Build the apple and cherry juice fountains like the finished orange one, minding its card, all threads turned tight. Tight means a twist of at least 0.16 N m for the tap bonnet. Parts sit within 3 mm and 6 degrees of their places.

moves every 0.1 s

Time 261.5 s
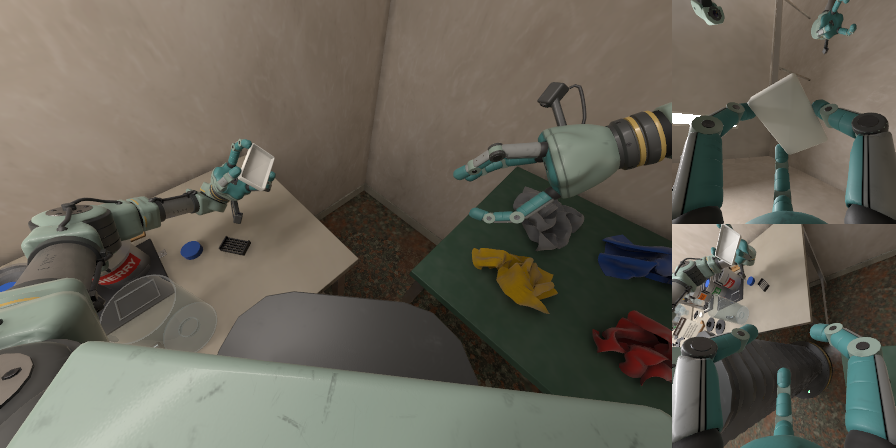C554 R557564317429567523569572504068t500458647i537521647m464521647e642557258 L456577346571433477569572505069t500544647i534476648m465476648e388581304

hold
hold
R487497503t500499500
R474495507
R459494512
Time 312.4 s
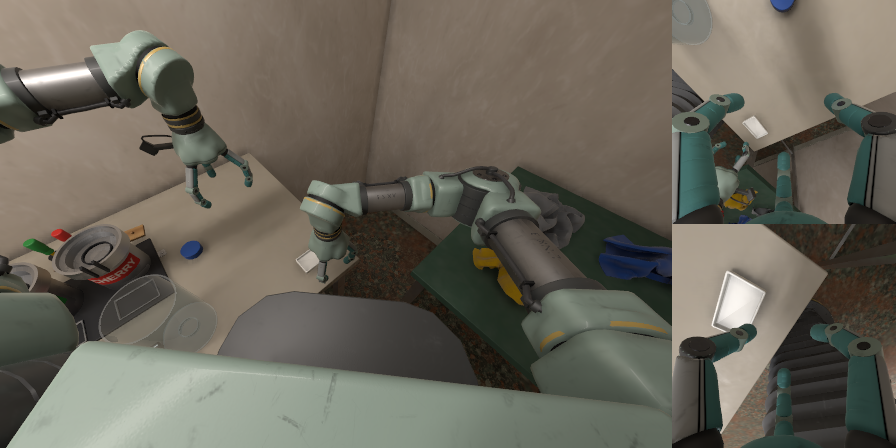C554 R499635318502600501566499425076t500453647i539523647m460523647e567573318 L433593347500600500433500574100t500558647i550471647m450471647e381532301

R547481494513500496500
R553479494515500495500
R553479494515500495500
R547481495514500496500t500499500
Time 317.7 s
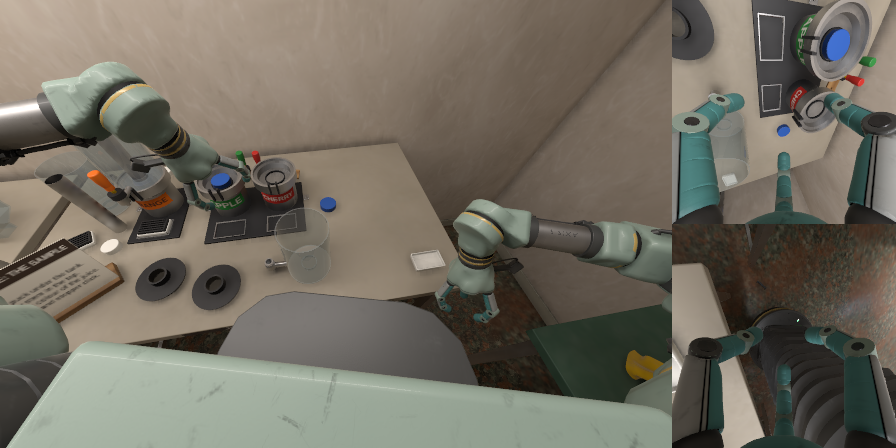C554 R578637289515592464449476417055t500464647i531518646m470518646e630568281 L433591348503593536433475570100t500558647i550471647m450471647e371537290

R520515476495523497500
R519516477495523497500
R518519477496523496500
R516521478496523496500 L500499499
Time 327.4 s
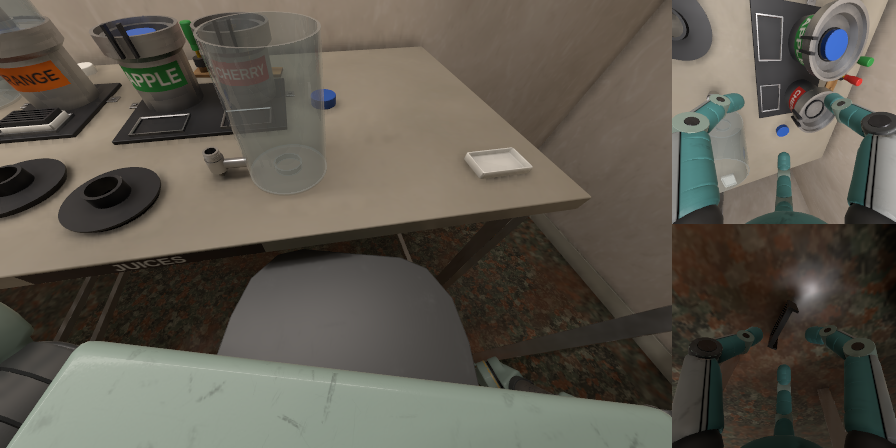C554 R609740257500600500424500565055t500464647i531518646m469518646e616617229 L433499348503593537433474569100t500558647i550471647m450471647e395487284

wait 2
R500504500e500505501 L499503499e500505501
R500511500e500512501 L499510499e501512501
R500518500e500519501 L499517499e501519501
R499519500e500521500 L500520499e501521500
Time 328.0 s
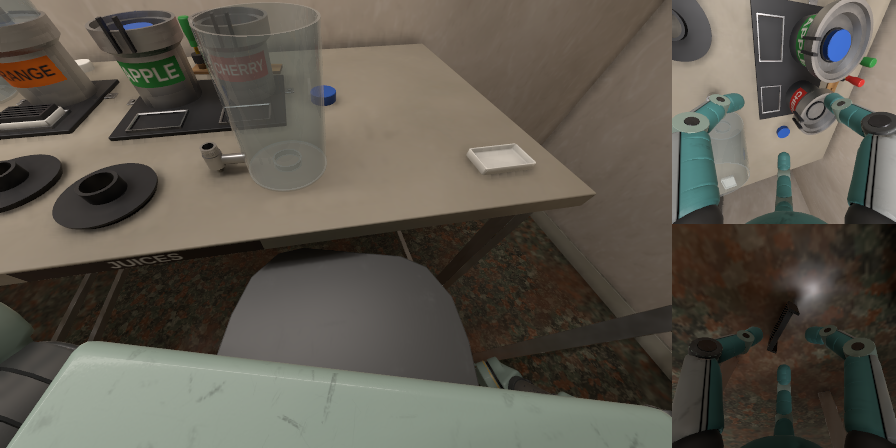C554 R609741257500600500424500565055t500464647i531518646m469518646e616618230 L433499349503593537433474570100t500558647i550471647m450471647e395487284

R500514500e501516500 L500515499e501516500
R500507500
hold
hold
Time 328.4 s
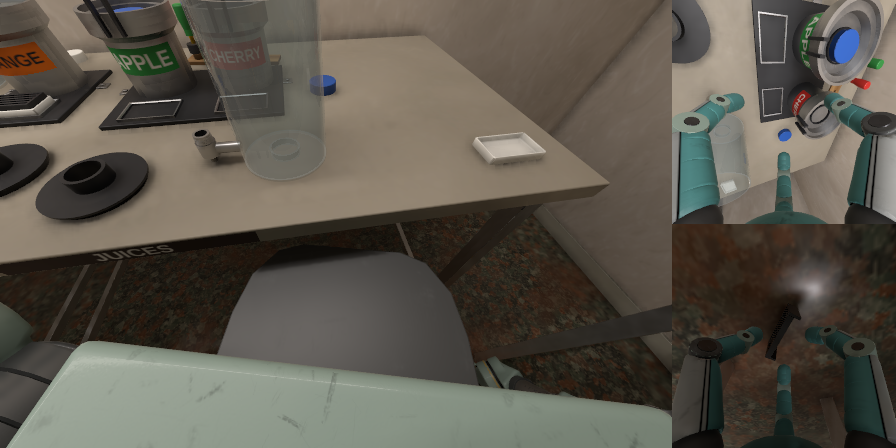C554 R609740257500600500424500565055t500464647i531518646m469518646e616617229 L433499349503593537433474569100t500558647i550471647m450471647e395486284

hold
hold
R502504502500496500500t500503500i497499500m503499500
R504509505499494500500t500505500i496498500m504498500
R504512505499494500500t500505500m504498500
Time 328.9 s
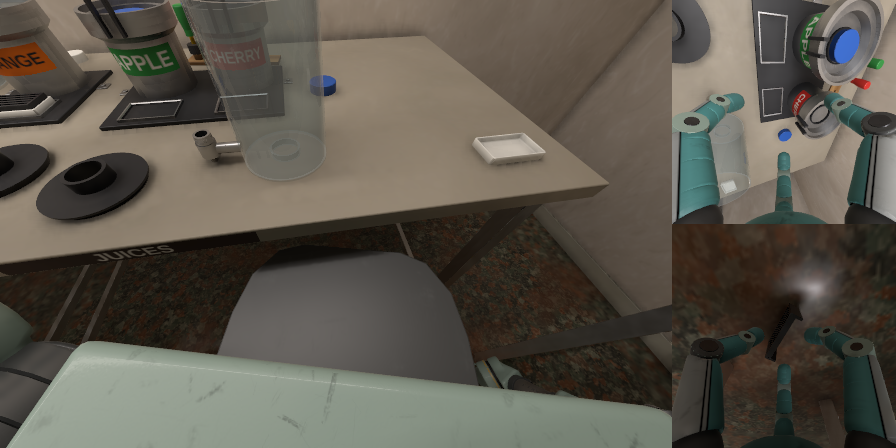C554 R609742257500600500422500562050t500467647i529517646m471517646e615618231 L433499349503593537433474569100t500558647i550471647m450471647e395486284

R502512504t500504500i496498500m503498500
R500512501t500504499i495497499m505497499
R500513501t500501500i498499500m501499500
R499513500t500505498i494496498m506496498
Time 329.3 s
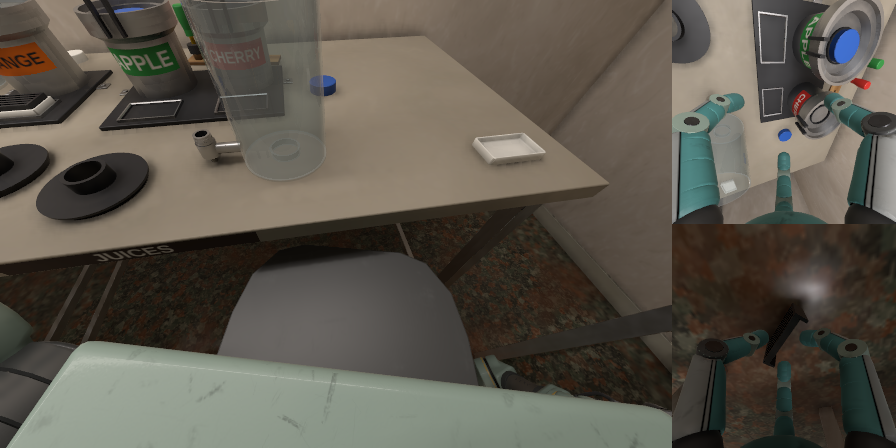C554 R610746258500600499420500560041t500472646i525514646m476514646e611622234 L433499349503593537433474569100t500558647i550471647m450471647e395486284

R500513500t500499501i501500501m499500501
R500512500t500499501
R500511500
R500507500m499501500
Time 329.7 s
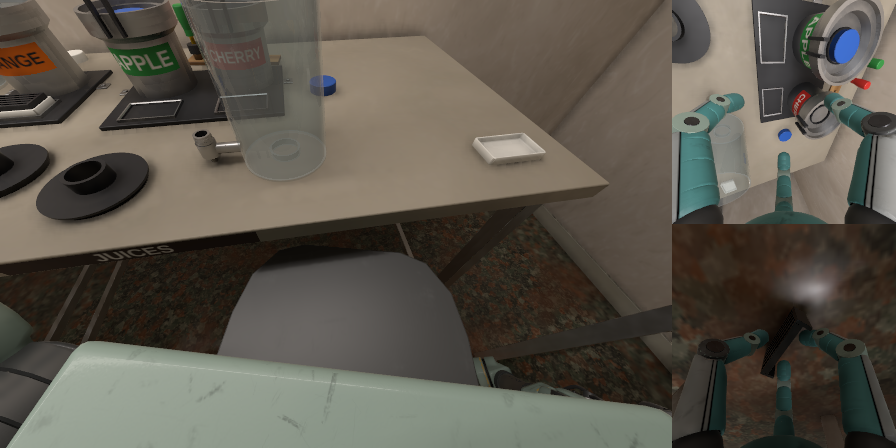C554 R610751258500600499420500560041t500471647i525514647m475514647e605625237 L433499348503593537433474569100t500558647i550471647m450471647e395486284

hold
hold
hold
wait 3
Rt500506500i495497500m504498500
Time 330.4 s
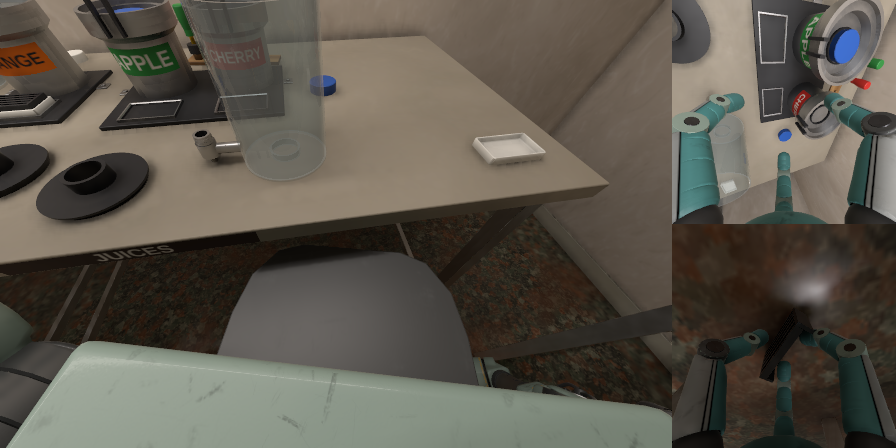C554 R610752258500600499420501560041t500471647i525514647m475514646e604626238 L433499348503593537433474569100t500558647i550471647m450471647e395486284

hold
Rt500506500i495497500m504498500
Rt500506500i495497500m504497500
Rt500506500i495497500m504497500
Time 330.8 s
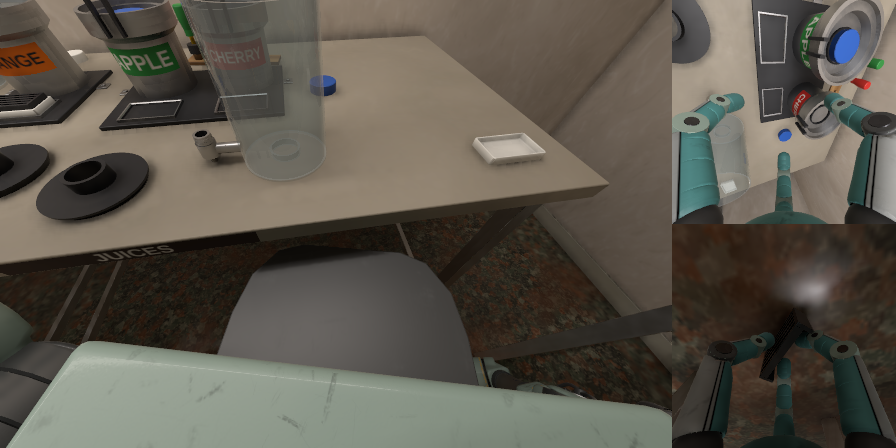C554 R610752258500600499420501560027t500480647i519511647m480511647e604626238 L433499348503593537433474569100t500558647i550471647m450471647e395486284

Rt500506500i495497500m504497500
Rt500506500i495497500m504498500
Rt500506500i495497500m504498500
Rt500506500i495497500m504498500
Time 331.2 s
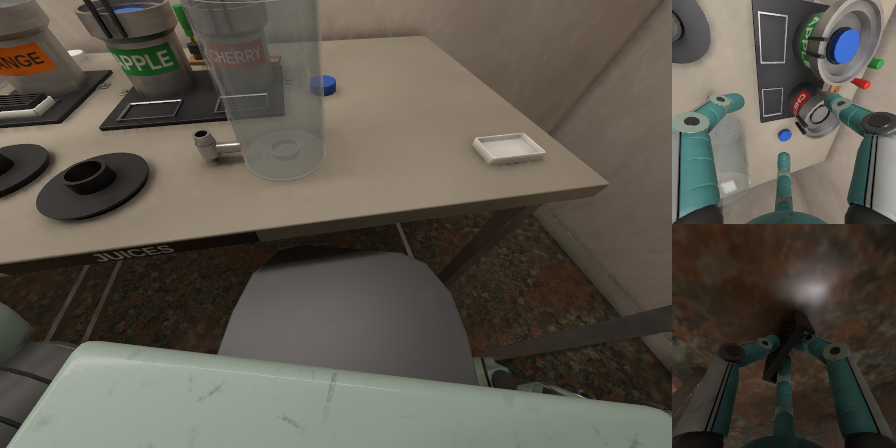C554 R610752258500600499420501560016t500486648i514508648m484509647e604626238 L433499348503593537433474569100t500558647i550471647m450471647e395486284

Rt500500499i499499499m505497500
Rm505497500
Rm505496500
Rm506496499
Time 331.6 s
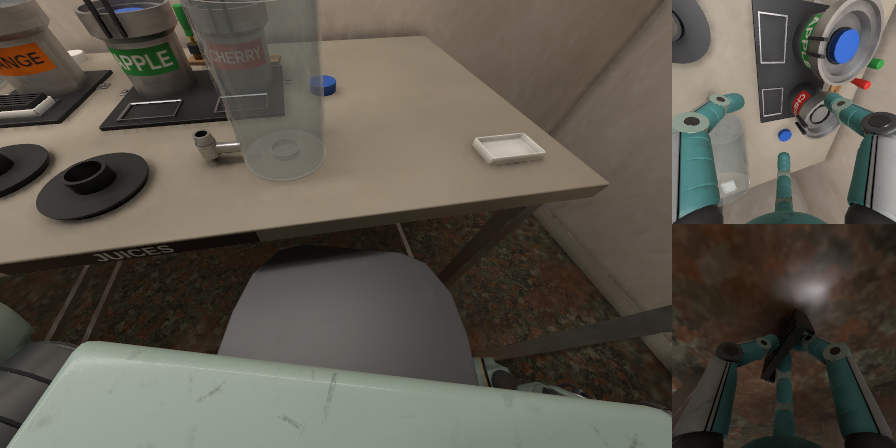C554 R610752258500600499420501560013t500484647i513508647m489507648e604626238 L433499348503593537433474569100t500558647i550471647m450471647e395486284

Rt500504498i496497498m504497497
Rt500511495i487493493m511493492
Rt500517491i481488488m517489488
Rt500518490i482489487m518488486
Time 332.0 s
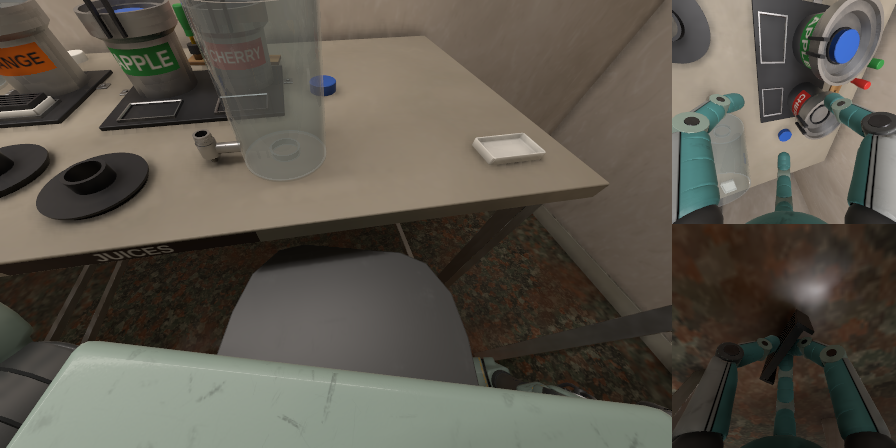C554 R610752258500600499420501560004t500486646i506506644m494506644e604626238 L433499348503593537433474569100t500558647i550471647m450471647e395486284

Ri486490490m516488488
hold
Ri487490491m515488489
hold
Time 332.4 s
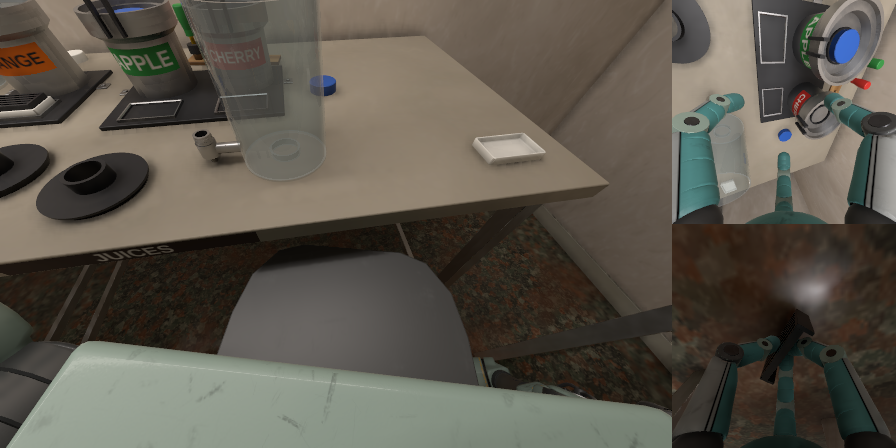C554 R610752258500600499420501560004t500486646i506506643m495506644e604626238 L433499348503593537433474569100t500558647i550471647m450471647e395486284

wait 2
R500498500i487489491m514487489
R500497500e500498501
R500495499e500496501
R500493500e499494501
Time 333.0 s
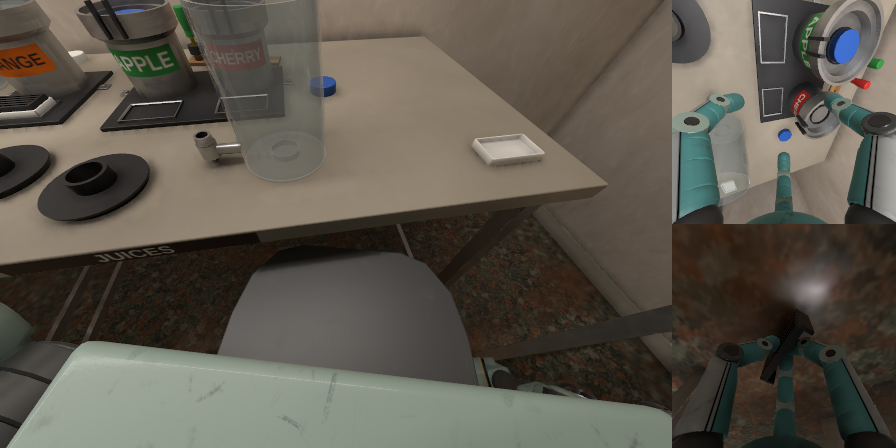C554 R610752258500600499420501560004t500486646i506506644m495506644e604626238 L433499348503593537433474569100t500558647i550471647m450471647e395487284

R500492500e499493501 L500500499
R500490500e500492501 Le494498503
R500489500e500490501 Le494498503
R500487500i488488490m514486488e500488500 Le493497503
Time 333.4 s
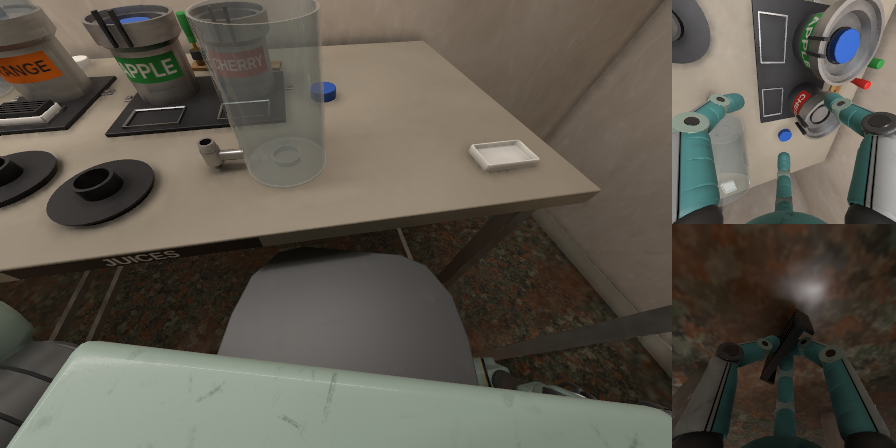C554 R610752258500600499420501560004t500486646i506506644m495506644e604627238 L433503348503593537433474569100t500558647i550471647m450471647e393489285

R500486500e500487500 Le493496503
R500485500e500486500 Le492496504
R500483500e499484500 Le492495504
R499482500e499483501 Le491495504
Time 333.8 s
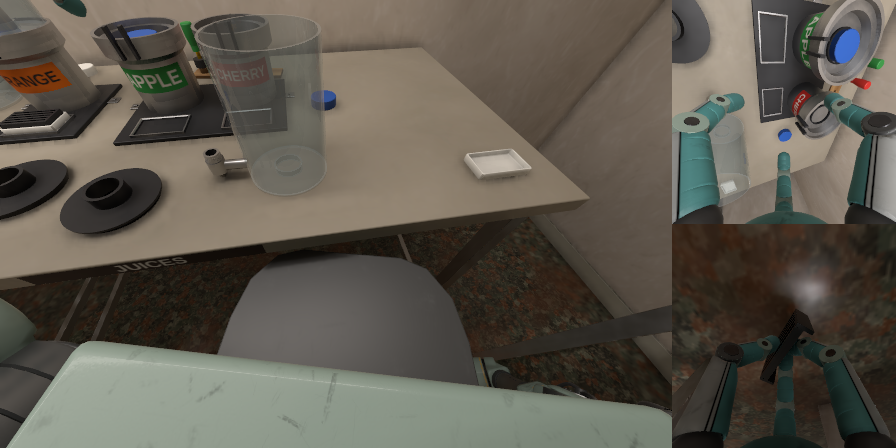C554 R610752258500600499420501560004t500486646i506505644m495506644e604627238 L433507348503593537433474569100t500558647i550471647m450471647e391492286

R499480500e499481501 Le490494504
R499479499e499480501 Le490494504
R500478500i489488491m513485489e500479500 Le490493504
R500477500e500478500 Le490493504
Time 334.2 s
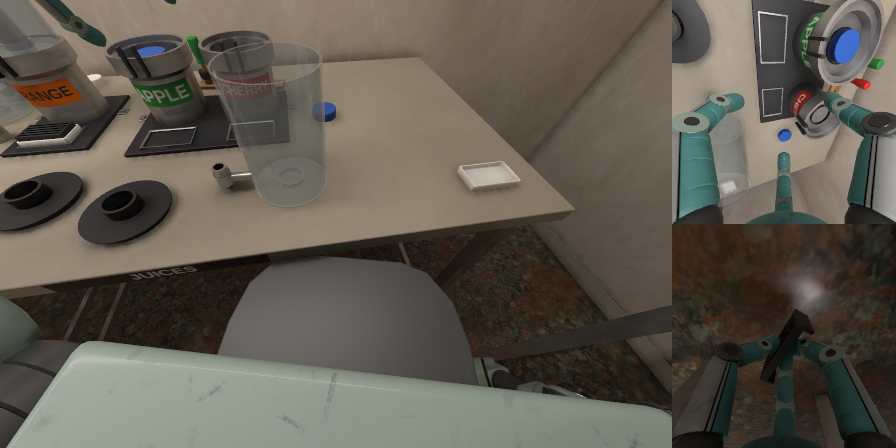C554 R610752258500600499420501560004t500486646i506505644m495505644e604627238 L433514348503593537433474569100t500558647i550471647m450471647e387497287

R500475500e500477500 Le490492504
R500474500t500517491i485490489m516489488e499475500 Le490491504
R500473499e499474501 Le490491504
R500473499e499474501 Le490491504
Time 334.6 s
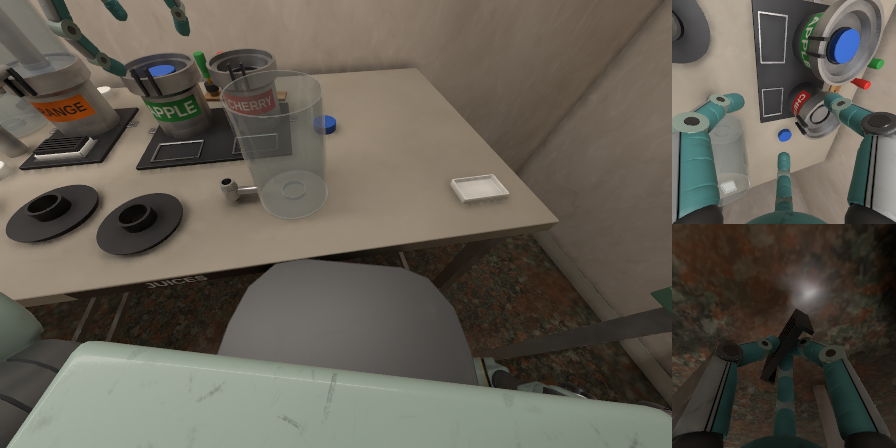C554 R610752258500600499420501560004t500486646i506505644m495506645e604627238 L433523348503593537433474569100t500558647i550471647m450471647e384502288

R499472500e501473500 Le490491504
R500471500e503472499 L499500499e491490503
R500470500e504472498 Le491490503
R500470499e504471498 Le492490503
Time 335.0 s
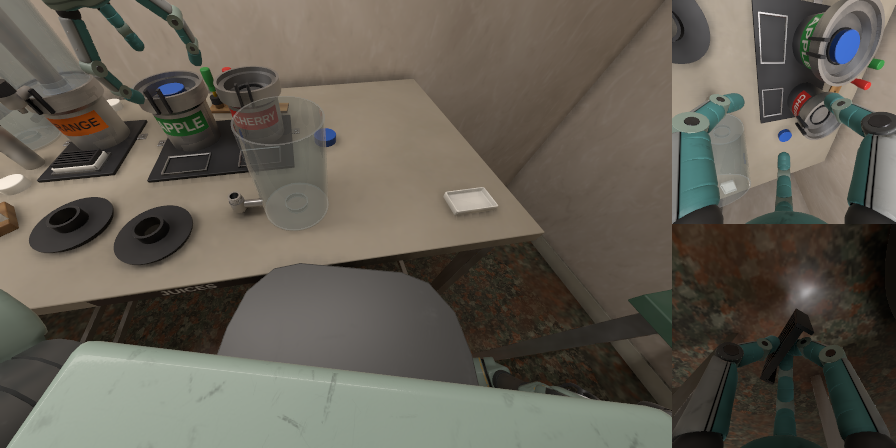C554 R610751258500600499420501560004t500486646i506505644m495506645e605627237 L433532348503593537433474569100t500558647i550471647m450471647e381508289

R500469500e505471498 Le492490503
R500470500e504471499 Le493489503
R500471500e503472499 Le493489502
R500473499e501474500 Le494489502
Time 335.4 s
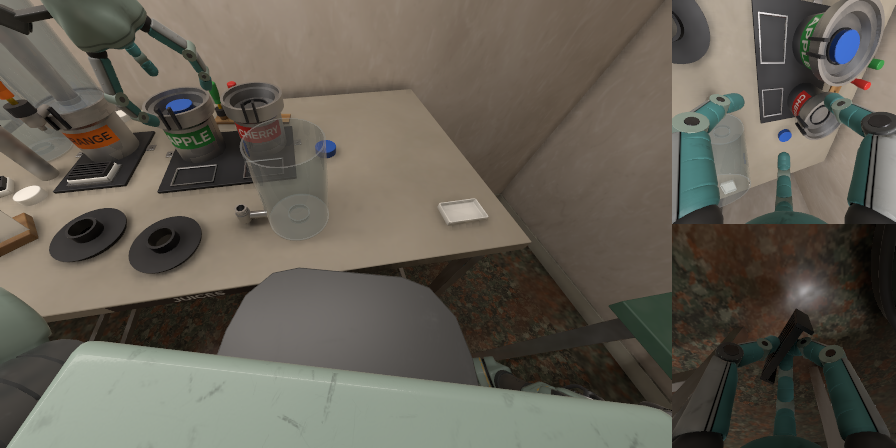C554 R610750258500600499420501560004t500486646i506505644m495506645e606626237 L433541348503593537433474569100t500558647i550471647m450471647e378513289

R499474499e500475500 Le494489502
R499474499e499475501 Le494489502
R499473500e499474501 Le495489502
R500473500e500474501 Le495488502
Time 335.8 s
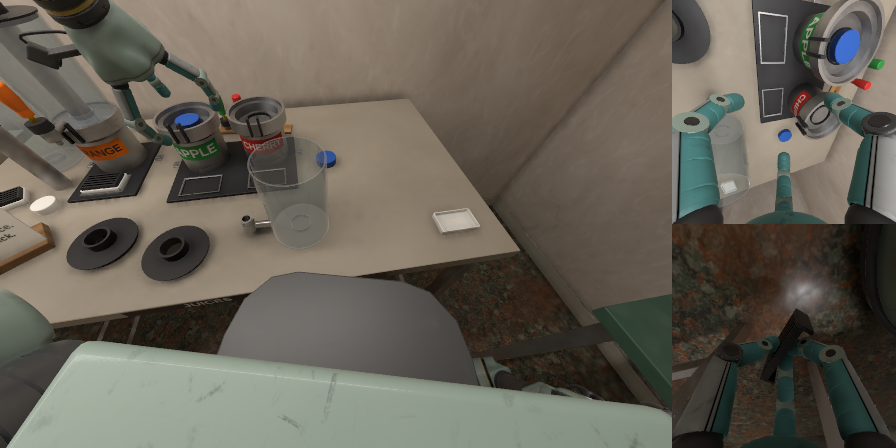C554 R610750258500600499420501560004t500486646i506505644m495506645e607625237 L433548348503593537433474569100t500558647i550471647m450471647e376517290

R500473500e500474501 Le495488502
R500473500e500474500 Le495488501
R500474500e499475501 Le496488501
R500474500e500475500 Le496488501
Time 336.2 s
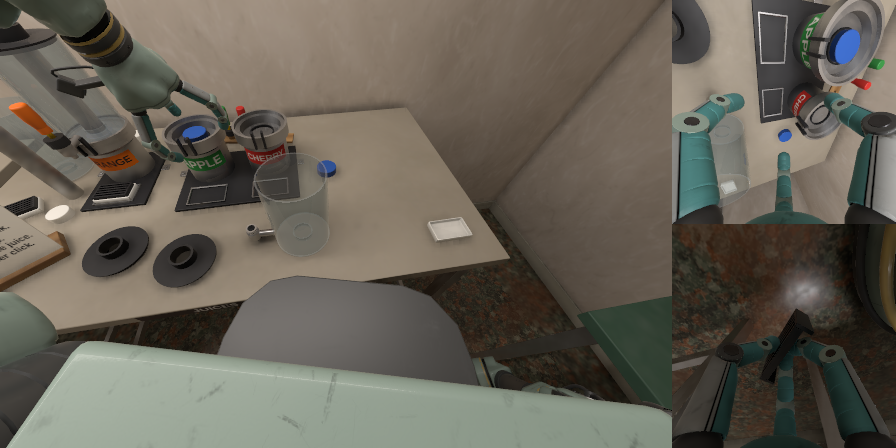C554 R610750258500600499420501560004t500486646i506505644m495506645e607626237 L433558348503593537433474570100t500558647i550471647m450471647e374522290

R500475499e499476501 Le496488501
R499474500e499475501 Le497488501
R500474499e499475501 L500498499e497487501
R499474500e499475501 Le497487501
